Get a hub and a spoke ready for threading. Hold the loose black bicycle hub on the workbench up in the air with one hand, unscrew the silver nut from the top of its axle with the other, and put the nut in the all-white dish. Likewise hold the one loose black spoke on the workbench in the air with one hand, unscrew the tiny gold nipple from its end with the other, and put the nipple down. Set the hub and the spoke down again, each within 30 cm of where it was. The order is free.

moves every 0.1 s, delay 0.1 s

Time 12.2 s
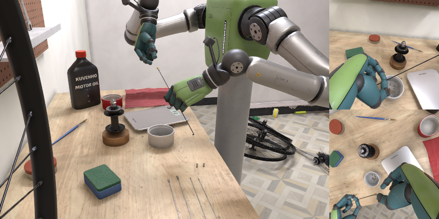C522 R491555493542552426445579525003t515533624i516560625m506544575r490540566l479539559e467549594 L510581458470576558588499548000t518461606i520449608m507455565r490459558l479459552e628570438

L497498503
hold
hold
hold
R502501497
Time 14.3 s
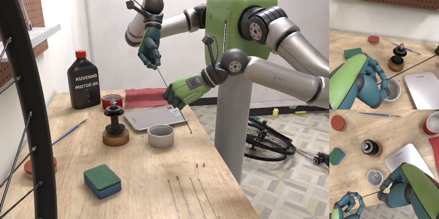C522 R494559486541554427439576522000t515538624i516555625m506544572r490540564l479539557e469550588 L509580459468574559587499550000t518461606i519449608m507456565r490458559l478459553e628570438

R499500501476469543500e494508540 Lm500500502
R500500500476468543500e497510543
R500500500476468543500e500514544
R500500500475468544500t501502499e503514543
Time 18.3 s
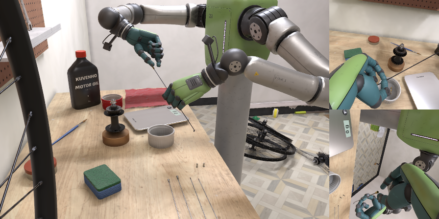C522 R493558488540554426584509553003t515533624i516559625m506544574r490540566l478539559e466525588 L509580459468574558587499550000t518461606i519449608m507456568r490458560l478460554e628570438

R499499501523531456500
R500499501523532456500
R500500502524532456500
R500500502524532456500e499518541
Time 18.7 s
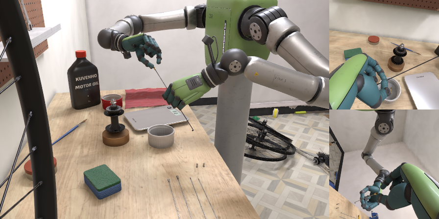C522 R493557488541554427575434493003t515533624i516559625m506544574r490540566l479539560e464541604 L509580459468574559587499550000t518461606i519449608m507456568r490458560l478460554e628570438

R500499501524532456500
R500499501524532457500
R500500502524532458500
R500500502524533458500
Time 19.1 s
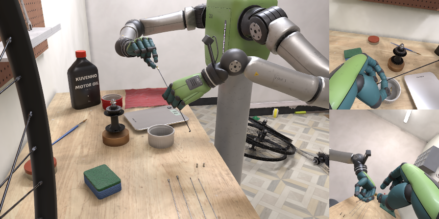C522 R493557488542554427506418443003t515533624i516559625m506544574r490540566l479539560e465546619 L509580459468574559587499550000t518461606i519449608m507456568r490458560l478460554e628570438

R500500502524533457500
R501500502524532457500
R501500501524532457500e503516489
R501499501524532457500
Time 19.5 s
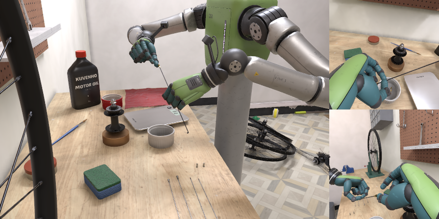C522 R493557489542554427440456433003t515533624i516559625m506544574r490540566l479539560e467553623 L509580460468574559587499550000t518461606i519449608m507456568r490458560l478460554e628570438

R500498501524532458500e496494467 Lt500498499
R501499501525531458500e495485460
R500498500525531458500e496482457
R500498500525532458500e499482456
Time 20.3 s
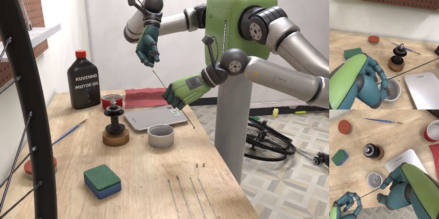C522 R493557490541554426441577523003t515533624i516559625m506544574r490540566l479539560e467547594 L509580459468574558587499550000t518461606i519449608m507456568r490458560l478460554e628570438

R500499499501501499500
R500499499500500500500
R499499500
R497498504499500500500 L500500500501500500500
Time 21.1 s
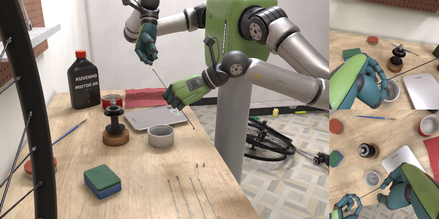C522 R491555492541553426445579526003t515533624i516559625m506544574r490540566l479539560e466546594 L509580460466571561587500549000t518461606i519449608m507456568r490458560l478460554e628572440

R499499501 L500500500505501503500
L500500500504501503500
L501500500503501502500
R500500500 L501500500503500502500
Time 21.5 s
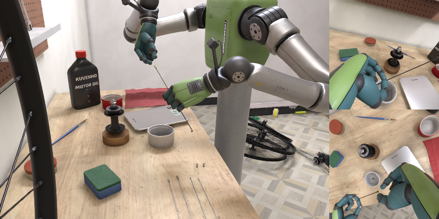C522 R491555493541552425445579525003t515533624i516559625m506544574r490540566l479539560e466547595 L509580460464565567588500547000t518461606i519449608m507456568r490458560l478460554e629575443

hold
hold
hold
R502501498
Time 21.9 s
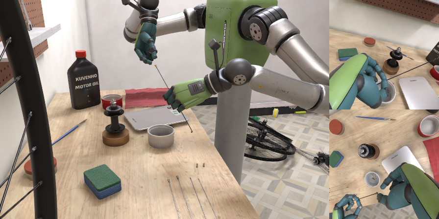C522 R491555493541552425445579525003t515533624i516559625m506544574r490540566l479539560e466547595 L509580460463564567588501548000t518461606i519449608m507456568r490458560l478460554e630576444

R503503495501499500500
R505505491
R506506490
R505506491
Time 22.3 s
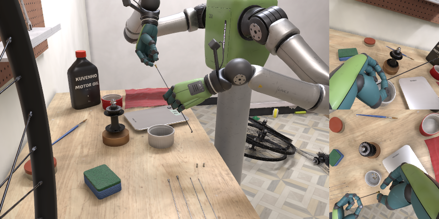C522 R493557489542553426444579525003t515533624i516559625m506544574r490540566l479539560e467547592 L509580460463564567588501548000t518461606i519449608m507456568r490458560l478460554e630576444

R504505493t500503500i500499500
R503504495t500505500i500496500
R502503496
Rt500505500i500496500
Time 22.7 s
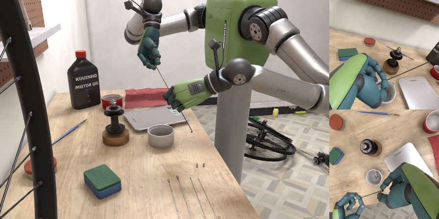C522 R494559487542553426444579525000t515537624i516557625m506544574r490540566l479539560e468548590 L509580460463564567588501548000t518461606i519449608m507456568r490458560l478460554e630576444

Rt500504500i500496500
Rt500505500i500496500
Rt500501499i500498499m500500499l500500499
Rm500500498r500500499
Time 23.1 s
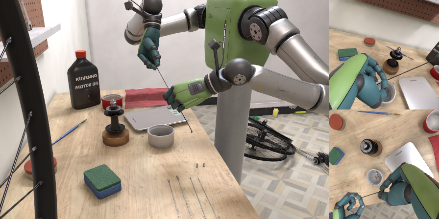C522 R494559487542553426444579525000t515539625i516555626m506544574r490540566l479539560e468548589 L509580460463564567588501548000t518461606i519449608m507456568r490458560l478460554e630576444

Rr500500498l500501498
R501500500499498503500
R500500500490487518500t500502500m500500499
R499500500480475534500i500499500
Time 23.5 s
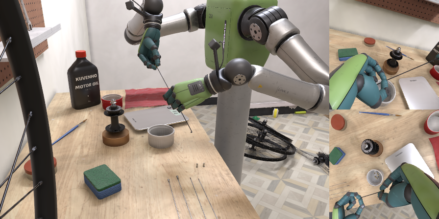C522 R494559487542553426440577521000t515539624i516555625m506544572r490540564l479540558e468548589 L509580460463564567588501548000t518461606i519449608m507456568r490458560l478460554e630576444

R499500501475469542500r500501499e495509539
R500500500475469544500e497511542
R501500500474468544500t500502499i500497499e501515542
R501500500474468544500e504516541
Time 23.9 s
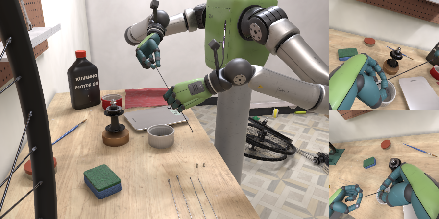C522 R494559486542553427409524465000t515539625i516555626m506544572r490541563l479540558e466551604 L509580460463564567588501548000t518461606i519449608m507456568r490458560l478460554e630576444

R500500501474469544500e504511536
R500500500475469543500
R499500500475469543500i500498500
R498500500474468544500
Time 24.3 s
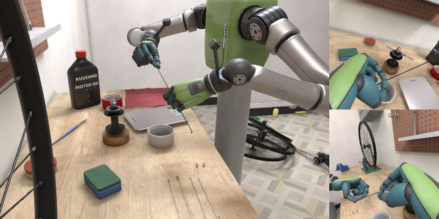C522 R494559486542554427452445432000t515539624i516555625m506544572r490541563l479540558e467554620 L509580460463564567588501548000t518461606i519449608m507456568r490458560l478460554e630576444

R499500500474468544500
R500500500474468544500e496490482
R501500500475468543500
R500501501476468543500
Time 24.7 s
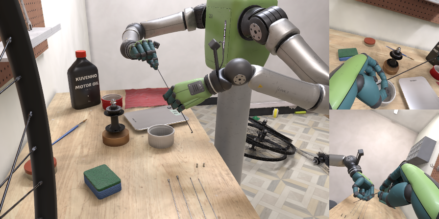C522 R494559487541553426531415456000t515539624i516555626m506544572r490541563l479540558e465548614 L509580460463564567588501548000t518461606i519449608m507456568r490458560l478460554e630576444

R500500500475467544500
R500499499475468543500
R501499499476469543500
R501499500476468544500 L500500500
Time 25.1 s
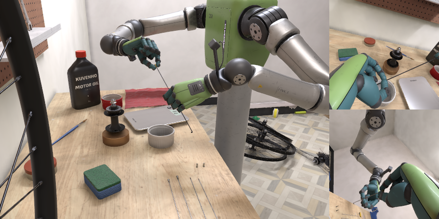C522 R494559487542553426582443506000t515539624i516555626m506544572r490541563l479540558e465544602 L509580460463564567588501548000t518461606i519449608m507456568r490458560l478460554e629576444

R501499499476468544500
R501499499476468543500e504465475
R501498499476468544500
R501499499475469544500
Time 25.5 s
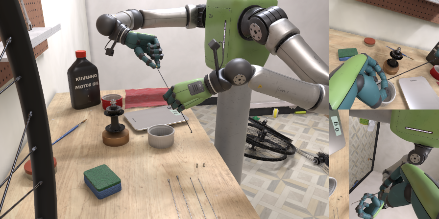C522 R494559487542553426581514557000t515539624i516555626m506544572r490541563l479540558e466531589 L509580460463564567588501548000t518461606i519449608m507456568r490458560l478460554e629576444

R500499500475469543500
R500500500476469544500
R500500500476469544500
R500500500475469544500
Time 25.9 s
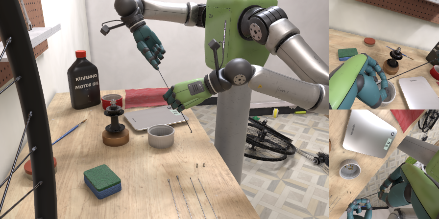C522 R494559487542553426519574564000t515539624i516555626m506544572r490541563l479540558e467519588 L509580460463564567588501548000t518461606i519449608m507456568r490458560l478460554e629576444

R500500500475469544500e499479519
R500499500477471541500
R500499500486481526500t500501500i500499500
R500500500495493510500t500499500i500501500
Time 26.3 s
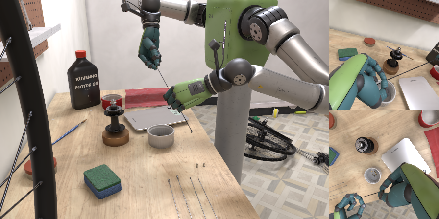C522 R494559487542553426447580527000t515539624i516555626m506544572r490541563l479540558e466510596 L509580460463564567588501548000t518461606i519449608m507456568r490458560l478460554e629576444

R499500500499500501500t500498500i500501500
R500500501503505494500t500498500i500502500
R499500501512516479500t500497500i499503500
R499500500521526464500t500496500i499505500m500500501r500500501
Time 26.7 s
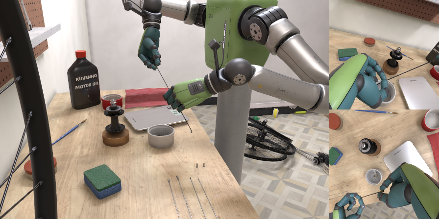C522 R494559487542553426451581530000t515537624i516556626m506544572r490541563l479540558e466510597 L509580460463564567588501548000t518461606i519449608m507456568r490458560l478460554e630576444

R499499500525531456500m500500502r500500502l500500501
R500498501525531455500
R500499501524531456500i500501500
R499500501524531457500m500500501r500499501l500499501
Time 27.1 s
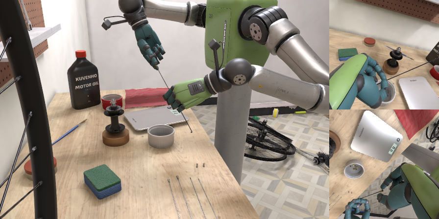C522 R494558488542553426526571566003t515534624i515561626m506544574r490541565l479540559e467517589 L509580460463564567588501548000t518461606i519449608m507456568r490458560l478460554e629576444

R500499500524531457500e499525498
R500499500524531456500e498526505
R499499501524531456500
R499500502524531456500
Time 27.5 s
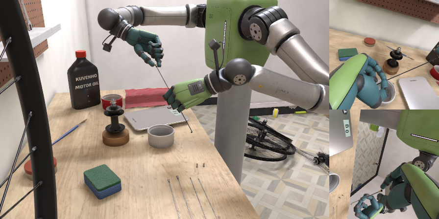C522 R494558488542553426584508553004t515533624i516561626m506544574r490540566l478539560e466528588 L509580460463564567588501548000t518461606i519449608m507456568r490458560l478460554e629576444

R499499501524531456500
R499499501525531456500
R499499502525531456500
R500500502524532456500
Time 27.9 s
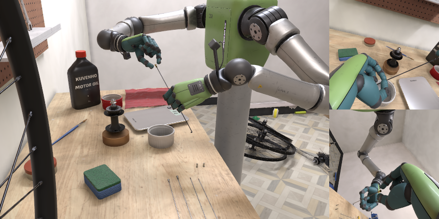C522 R493557488542554427574433494004t515533624i516561626m506544574r490540566l478539560e464543604 L509580460463564567588501548000t518461606i519449608m507456568r490458560l478460554e630576444

R500500501524532457500
R500500501524531457500
R500500502524531457500
R500499502524532457500
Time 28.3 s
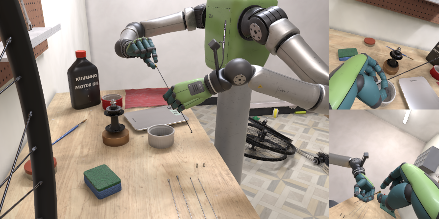C522 R493557488543553427515416448004t515533624i516561626m506544574r490540566l478539560e465548616 L509580460463564568588501548000t518461606i519449608m507456568r490458560l478460554e630576444

R501499501525532457500
R501500501525531457500
R501500502525531457500
R500499502526532457500
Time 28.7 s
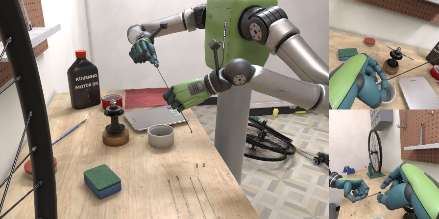C522 R493557489543552426440455434004t515533624i516561626m506544574r490540566l478539560e467552623 L509580460463564567588501548000t518461606i519449608m507456568r490458560l478460554e629576444

R500499501526532457500e495491468
R501499500525531458500e494482462
R500499500525531457500e496479459
R500498500526531457500e498481459
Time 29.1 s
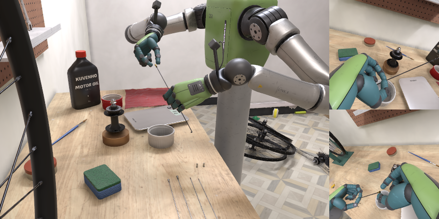C522 R492557490542552426411537475004t515533624i516561626m506544574r490540566l478539560e465548607 L509580460463564567588501548000t518461606i519449608m507456568r490458560l478460554e629576444

R500497500526531457500e501483459
R500497500524529460500e503488465
R500498500515518475500
R500498499505506492500
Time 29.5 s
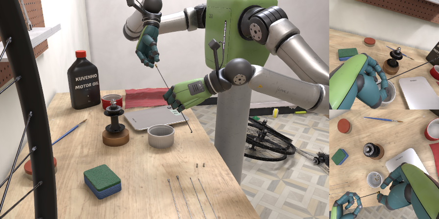C522 R492557490542553426442578523004t515533624i516561626m506544574r490540566l478539560e466544595 L509580460463564567588501548000t518461606i519449608m507456568r490458560l478460554e629576444

R500499499
hold
hold
hold
R502502496
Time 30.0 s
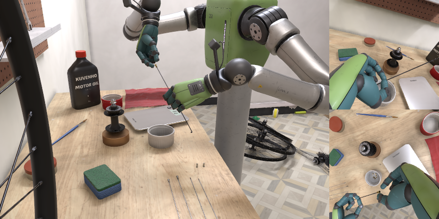C522 R492557490542553426445579525004t515533624i516561626m506544574r490540566l478539560e466544593 L509580460463564567588501548000t518461606i519449608m507456568r490458560l478460554e629576444

R504504492501500501500t500502500i500496500
R505505492t501505500i501494500
R504504494t500505500i501493499
Rt500504500i501493499
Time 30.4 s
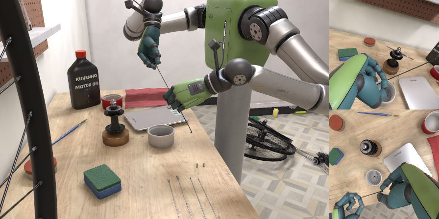C522 R494558487541554427444579526000t515537624i516555626m506544574r490540566l478539560e467544590 L509580460463564567588501548000t518461606i519449608m507456568r490458560l478460554e629576444

Rt500504500
Rt500502499i500498499
Rm500500498r500500499l501500499
Rr500501498
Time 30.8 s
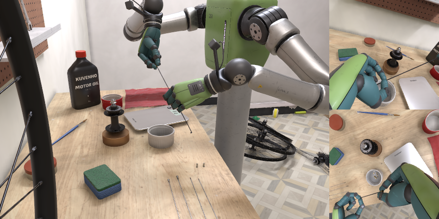C522 R494559487541554427444579526000t515538624i516554625m506544574r490540566l479539559e467544590 L509580460463564567588501548000t518461606i519449608m507456568r490458560l478460554e629576444

Rm500500498l500501498
R500500500498498503500
R500500500490487518500
R499500500480475534500
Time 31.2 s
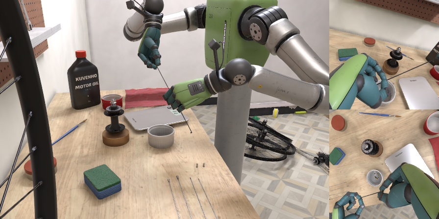C522 R494559487541554427439576522000t515538624i516554625m506544572r490541564l479540558e467544590 L509580460463564567588501548000t518461606i519449608m507456568r490458560l478460554e629576444

R499500500476469542500e495509537
R500500500475468543500e497511540
R501500500475468544500e500515541
R500499501475468544500e503517540
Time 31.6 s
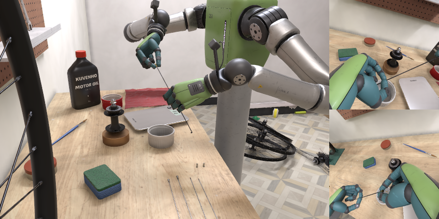C522 R494559486542554427410514459000t515538624i516554625m506544572r490541564l478540557e465549609 L509580460463564567588501548000t518461606i519449608m507456568r490458560l478460554e630576444

R500499500475469543500e504514535
R500500500474468543500e504507528
R500500501474468544500e502501519
R499500501474468544500
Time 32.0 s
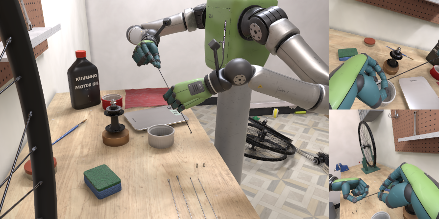C522 R494558486542554427444452433000t515538624i516554625m506544572r490541564l478540557e466552619 L509580460463564567588501548000t518461606i519449608m507456568r490458560l478460554e630576444

R499501500475468544500
R499501500475468544500
R500500500475468544500
R500500500476468543500
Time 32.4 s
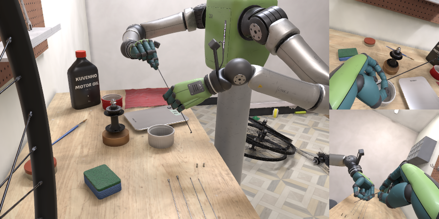C522 R494559487541554426522416451000t515538624i516554625m506544572r490541564l478540557e466551617 L509580460463564567588501548000t518461606i519449608m507456568r490458560l478460554e629576444

R500500500476468543500
R499499499476468543500
R500499499476468544500e500472459
R500499499476468544500
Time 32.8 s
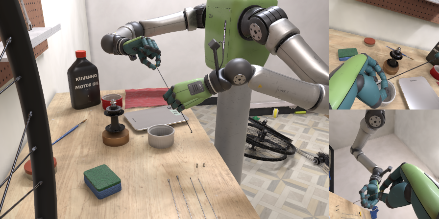C522 R494559487541553426587452513000t515538624i516554625m506544572r490541564l478540557e465543598 L509580460463564567588501548000t518461606i519449608m507456568r490458560l478460554e629576444

R500499500477468544500 L500500500
R500499500477468544500
R501499500476468544500
R501500500476468543500
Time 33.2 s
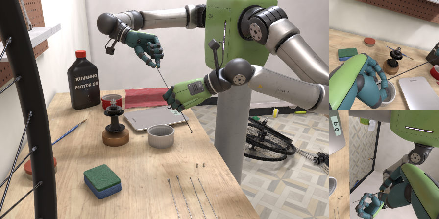C522 R494559487541553426582514556000t515538624i516554625m506544572r490541564l478540557e466533589 L509580460463564567588501548000t518461606i519449608m507456568r490458560l478460554e629576444

R500500500476468544500
R500500499476469544500e501469505
R500500500476468544500
R500500501476469544500
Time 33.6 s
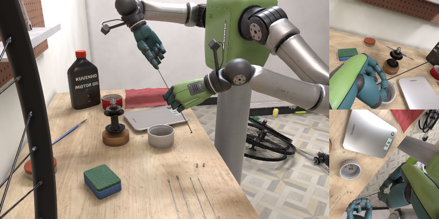C522 R494559487542553426509578562000t515538624i516554625m506544572r490541564l478540557e467517589 L509580460463564567588501548000t518461606i519449608m507456568r490458560l478460554e629576444

R500500500476469544500
R500499500478471541500t501501500i500499500m500500499
R500499500485481526500
R500500500494492510500t500499500i500501500m500500501
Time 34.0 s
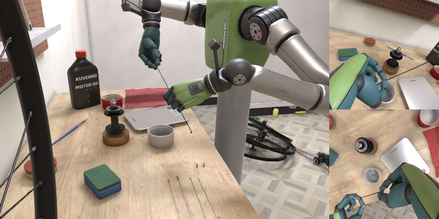C522 R494558487541554427447580528000t515538624i516554625m506544572r490541564l478540557e466512595 L509580460463564567588501548000t518461606i519449608m507456568r490458560l478460554e629576444

R499500500500500501500m500500501
R499499500504505494500t500498500i500502500
R499499501512516479500t500497500i500503500
R499500501520526464500i500504500
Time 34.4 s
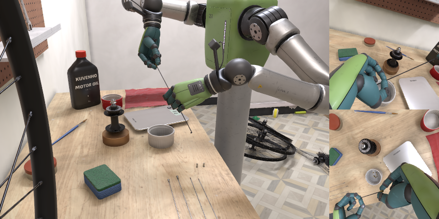C522 R494558487541554427451581532000t515536624i516555625m506544572r490541564l478540557e466512596 L509580460463564567588501548000t518461606i519449608m507456568r490458560l478460554e629576444

R500500500523531457500i499504500m500500501r500500501l500500501
R500499501524532456500r500500502
R500499501525531456500m500500501
R499499500524531457500i500501500l500500501
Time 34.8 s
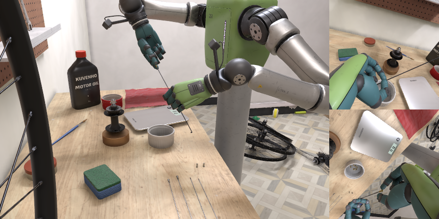C522 R494558488541554427535565567002t515534624i516559625m506544573r490541565l478540558e467521588 L509580460463564567588501548000t518461606i519449608m507456568r490458560l478460554e629576444

R499499500524532456500t500499500e499525499
R499499501524532456500r500499500e497527507
R499500501524531456500m500499501l501499501e496530515
R500499501523531456500
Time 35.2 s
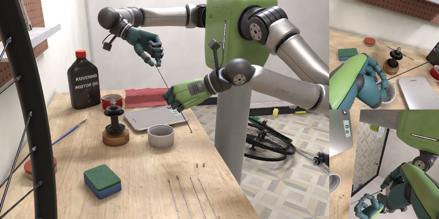C522 R494558488541554427587499549003t515533624i516560625m506544574r490540566l478540559e466532590 L509580460463564567588501548000t518461606i519449608m507456568r490458560l478460554e629576444

R499500502524532456500
R499499502524532457500
R500499501524532457500
R500500501524532456500
